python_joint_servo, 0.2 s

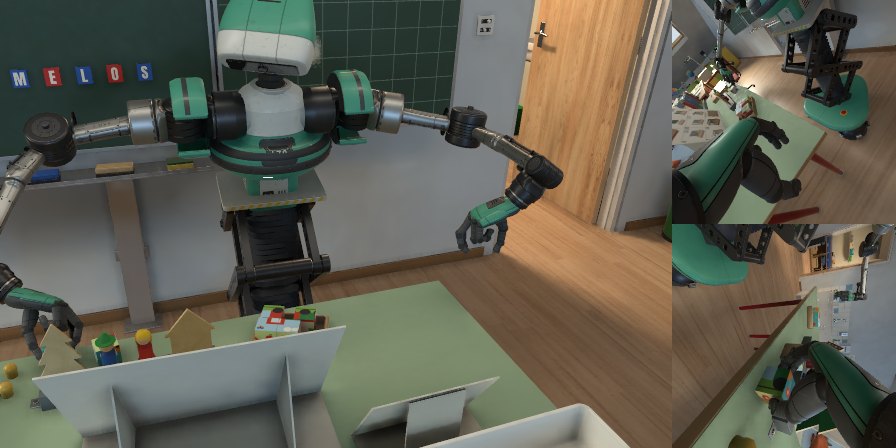R joints 83 88 -107 69 161 -67 -167, 427 -523 35, 63 13 -77, -21 98 -1, 41, tips 15 19 124, 24 75 126, 7 75 125, -10 41 65, -21 39 58. L joints 73 71 -63 76 117 -101 -104, 446 405 142, 0 -1 -100, 36 93 0, 55, tips 15 -12 124, 24 -82 125, 6 -82 125, -10 -40 66, -22 -39 60. Torso joints 221. Camera 1440 -246 772, -85 26 -45, 28 96 1
right.servo_j([1.442, 1.543, -1.869, 1.211, 2.803, -1.171, -2.915])
right.gripper.move(0.041)
right.move_thumb(0.015, 0.019, 0.124)
right.move_index(0.024, 0.075, 0.126)
right.move_middle(0.007, 0.075, 0.125)
right.move_ring(-0.010, 0.041, 0.065)
right.move_little(-0.021, 0.039, 0.058)
left.servo_j([1.273, 1.238, -1.094, 1.334, 2.050, -1.763, -1.816])
left.gripper.move(0.055)
left.move_thumb(0.015, -0.012, 0.124)
left.move_index(0.024, -0.082, 0.125)
left.move_middle(0.006, -0.082, 0.125)
left.move_ring(-0.010, -0.040, 0.066)
left.move_little(-0.022, -0.039, 0.060)
torso.move(0.221)

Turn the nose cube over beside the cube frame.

right.servo_j([1.443, 1.544, -1.868, 1.212, 2.801, -1.172, -2.914])
right.gripper.move(0.026)
right.move_thumb(0.016, 0.030, 0.123)
right.move_index(0.023, 0.069, 0.125)
right.move_middle(0.007, 0.068, 0.124)
right.move_ring(-0.010, 0.041, 0.062)
right.move_little(-0.020, 0.039, 0.056)
left.move_little(-0.021, -0.039, 0.059)
